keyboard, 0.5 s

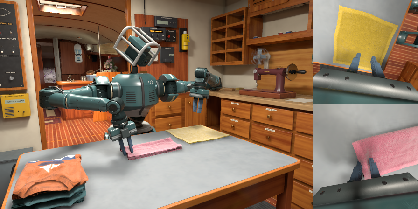R -133 349 898, 19 98 9, 88 -21 44, 22. L 222 233 1200, -12 99 -5, -46 -1 89, 32. Base. Camera 1165, 0 16 99, 100 2 0

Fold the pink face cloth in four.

R> d3 w2 i3 l5 x9
